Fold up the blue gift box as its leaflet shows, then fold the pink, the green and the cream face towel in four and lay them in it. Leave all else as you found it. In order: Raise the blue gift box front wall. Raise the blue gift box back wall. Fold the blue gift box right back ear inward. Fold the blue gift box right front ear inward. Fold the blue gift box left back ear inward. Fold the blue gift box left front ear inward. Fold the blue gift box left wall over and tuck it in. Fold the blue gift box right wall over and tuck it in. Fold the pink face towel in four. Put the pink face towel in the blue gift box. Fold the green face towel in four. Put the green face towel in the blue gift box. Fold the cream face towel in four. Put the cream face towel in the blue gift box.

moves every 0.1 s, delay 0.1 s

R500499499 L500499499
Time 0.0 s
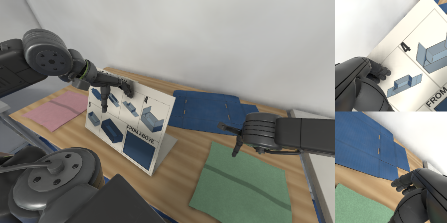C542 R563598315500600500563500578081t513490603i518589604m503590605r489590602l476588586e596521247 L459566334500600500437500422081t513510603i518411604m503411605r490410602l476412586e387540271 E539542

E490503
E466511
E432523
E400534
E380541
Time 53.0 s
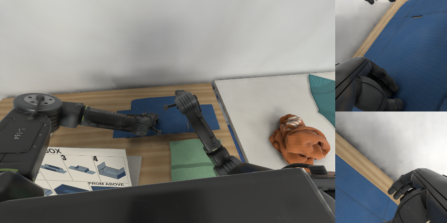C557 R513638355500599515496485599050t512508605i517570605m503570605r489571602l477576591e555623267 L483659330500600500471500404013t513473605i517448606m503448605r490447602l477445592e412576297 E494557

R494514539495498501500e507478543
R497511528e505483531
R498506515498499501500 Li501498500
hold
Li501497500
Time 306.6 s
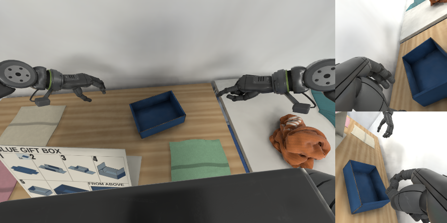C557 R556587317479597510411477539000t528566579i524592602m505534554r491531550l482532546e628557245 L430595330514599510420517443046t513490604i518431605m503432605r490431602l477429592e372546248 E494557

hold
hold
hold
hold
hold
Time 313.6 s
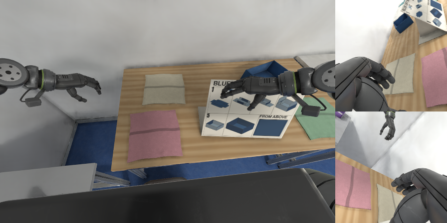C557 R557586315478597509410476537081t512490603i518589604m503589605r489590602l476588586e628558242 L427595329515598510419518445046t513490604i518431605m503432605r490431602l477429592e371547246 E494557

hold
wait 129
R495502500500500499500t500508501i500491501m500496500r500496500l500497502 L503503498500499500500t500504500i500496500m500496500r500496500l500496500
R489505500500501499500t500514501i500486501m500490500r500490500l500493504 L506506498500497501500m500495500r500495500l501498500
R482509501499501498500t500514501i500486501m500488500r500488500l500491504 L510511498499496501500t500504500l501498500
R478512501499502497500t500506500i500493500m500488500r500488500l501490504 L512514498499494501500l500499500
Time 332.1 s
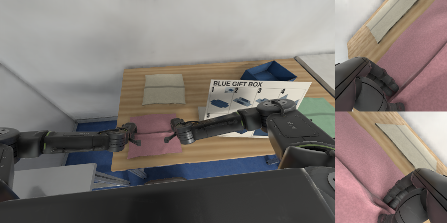C557 R509659323499600501476499597016t512522605i518551606m504551605r489549602l477547592e586587301 L456659317500600501496501400017t512478605i518449606m503448605r490452602l477447592e390581274 E494557

Rt500506500i500493500m500495500r500495500l500495500 Lt500494500i500508499m500505500r500505500l500506500
Rt500506500i500493499m500495500r500495500l500495500 Lt500494500i500508499m500505500r500506500l500506500
Rt500507500i499492498m500495500r500494500 Lt500493500i500507499m500505500r500506500l500506500
Ri499492498m500495500r500494500 Lt500492499i499507498m500505500r500505500l500506500
Rt500504499m500494500 Lt500496499i499502499m500506500l500505500
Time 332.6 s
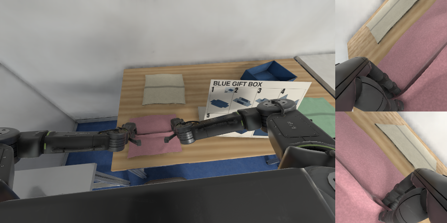C557 R509659323499600501476499597007t512526606i518545606m503546606r489542603l476540592e586587302 L456659317500600501496501400007t512475606i519457606m503454606r489460603l477456592e390581274 E494557

Ri499497499m500493499 Lm500506500
Rt501509498i499495499m500497499 Lm500507499
Rt501515497i499494498m500498498 Lt501489498i500505499m500501499
Rt502520495i499491497m500497497 Lt502484496i500507498m500501498
R501502499 Lt502481495i499508497m500502498
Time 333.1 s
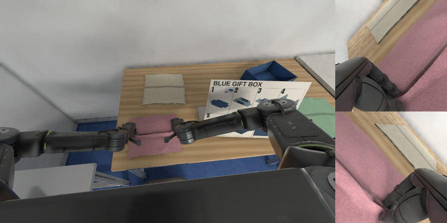C557 R509659323499600501476499597005t512526606i518544606m503544606r489539603l476540592e586587302 L456659317500600501496501400005t512476606i518458606m503458606r489462603l477460592e390581274 E494557

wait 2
R501498500 L499499499
R501494500 L499495499
R501490500 L499490499m501504498
R501486499 L499485499
R501483499500500500500 L499482500500500500500
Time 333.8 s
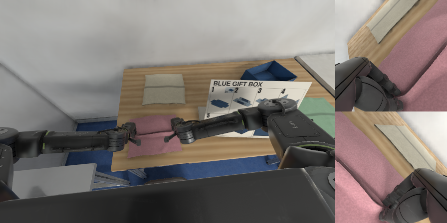C557 R509658322499600501476499597005t512527606i517544606m503544606r489539603l476540592e586587301 L456658317500600501496501400004t512474605i518458605m503457606r489462603l477460592e389580273 E494557

R501481500499500502500 L499482500500500498500
R501481503499500503500e506488503 L499482503500500497500
R500482504499500503500 L500482504500500497500
R500483506500500503500 L499483506500500497500
R500485506500500503500 L499484506500500497500
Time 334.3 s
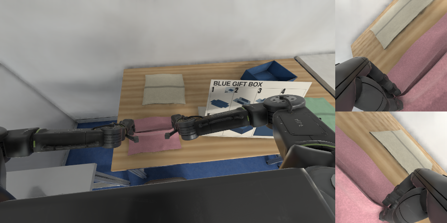C557 R509650323497600500476499597005t512527606i517544606m503544606r489539603l476540592e588583302 L456650317503600501496501400004t512474605i518458605m503457606r489462603l477460592e387577272 E494557

R501487506500500503500 L499486506500500497500
R500489506 L499489505
L499493503
R500496501
hold
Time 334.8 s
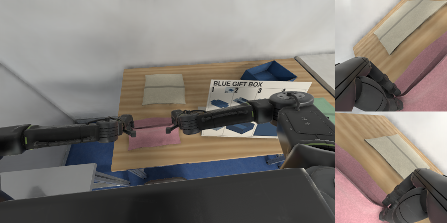C557 R508645326493600500476499597005t512527606i517544606m503544606r489539603l476540592e590580303 L456645320506600501496501400004t512474605i518458605m503457606r489462603l477460592e385574272 E494557

R501499499
hold
hold
R501497501500500501500 L500496501500500499500
R500493503 L500493503
R500489505500500502500 L500489506
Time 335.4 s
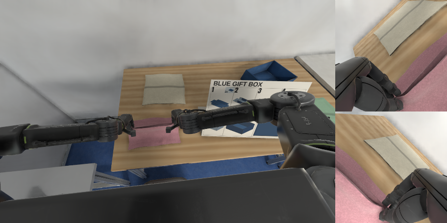C557 R509644326493600500476499597005t512527606i517544606m503544606r489539603l476540592e591580302 L456644320507600500496501400004t512474605i518458605m503457606r489462603l477460592e385573272 E494557

R500487507 L499488507501500499500e499491503
R500486509500500502500 L499486509501500498500
R500486510 L499485510
R500485511500500502500 L498484511500500498500
R499484512500500502500e502488504 L498484511500500498500
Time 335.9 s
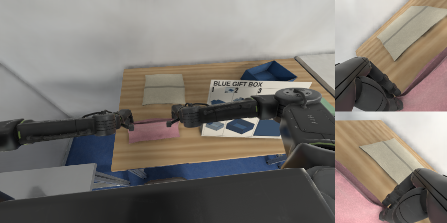C557 R508639330491600499476499597005t512527606i517544606m503544606r489539603l476540592e592577303 L455639324509600501496502400004t512474605i518458605m503457606r489462603l477460592e384570272 E494557

R499484513500500503500e502487504 L498484513500500497500
R499485513 L498485513
R500485514499500502500 L498485514501500497500
R500486515500500502500 L499486514
R500487515500500503500 L499487515501500498500
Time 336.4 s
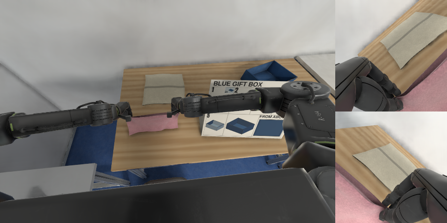C557 R508632336487599498476498597005t512527606i517544606m503544606r489539603l476540592e592572304 L454632330513599501496502400004t512474605i518458605m503457606r489462603l477460592e384566273 E494557

R499488514500500503500 L499488515500500498500
R499489513 L498489514500500498500
R499490513500500502500 L498490513500500498500
R499492511500500502500 L498491511501500498500
R500493509 L499493509501500498500
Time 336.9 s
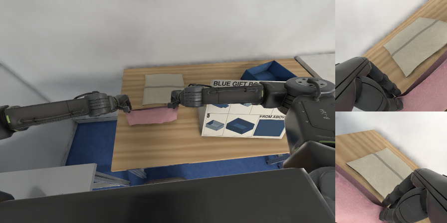C557 R507628342484599498476498597005t512527606i517544606m503544606r489539603l476540592e593569305 L454628337516599501496502400004t512474605i518458606m503457606r489462603l477460592e384564274 E494557

R501495506
L500498502
hold
hold
R500500499 L500499499
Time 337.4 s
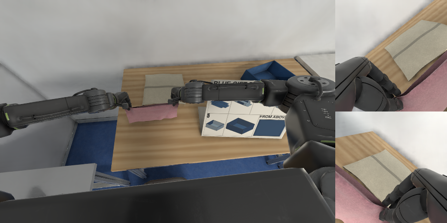C557 R507626344483599498477498597005t512527606i517544606m503544606r489539603l476540592e593568305 L454627339517598502496503400004t512474605i518458606m503457606r489462603l477460592e384563274 E494557

hold
hold
hold
L501499499
hold
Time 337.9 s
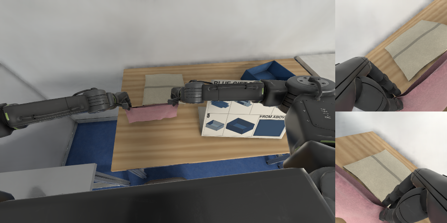C557 R507627344483599498477498597005t512527606i517544606m503544606r489539603l476540592e593568305 L454627339517599502496503400004t512474605i518458606m503457606r489462603l477460592e384563274 E494557

hold
hold
hold
hold
hold
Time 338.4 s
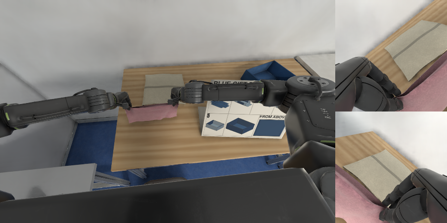C557 R507627344483599498477498597005t512527606i517544606m503544606r489539603l476540592e593568305 L454626339517599502496503400004t512474605i518458606m503457606r489462603l477460592e384563274 E494557

hold
hold
hold
hold
hold
hold
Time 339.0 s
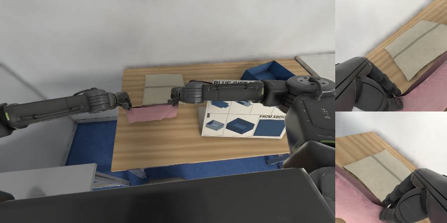C557 R507627344483599498477498597005t512527606i517544606m503544606r489539603l476540592e593568305 L454626339517599502496503400004t512474605i518458606m503457606r489462603l477460592e384563274 E494557

hold
R501503498 L500503498
R501506498 L500507498
R501510497 L501510497
R501512496 L501512496e502503502
R501514494 L501513494
